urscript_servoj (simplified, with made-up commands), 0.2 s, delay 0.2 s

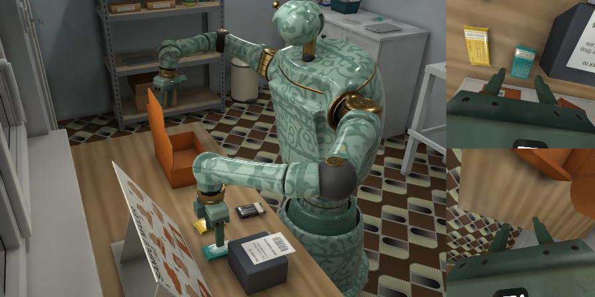R joints 119 82 -99 113 -123 104 -130, 482 -421 137, 16 1 -99, 78 62 13, 50. L joints 107 47 -97 95 -120 103 -165, 551 257 70, -5 0 -100, 1 100 0, 61. Torso joints 192. Base. Camera 855 1041 827, -33 -79 -51, -92 39 -1
right: servoj([2.0832, 1.4264, -1.7216, 1.9657, -2.1392, 1.8082, -2.2651])
right: rq_move(140)
left: servoj([1.8630, 0.8247, -1.6969, 1.6653, -2.0896, 1.8044, -2.8780])
left: rq_move(114)
set_torso([0.192])
set_base([0.000, 0.000, 0.0000])

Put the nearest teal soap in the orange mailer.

right: servoj([2.0828, 1.4248, -1.7219, 1.9647, -2.1394, 1.8082, -2.2646])
left: servoj([1.8396, 0.8174, -1.7016, 1.6513, -2.0968, 1.7789, -2.8796])
set_base([0.000, 0.000, 0.0002])
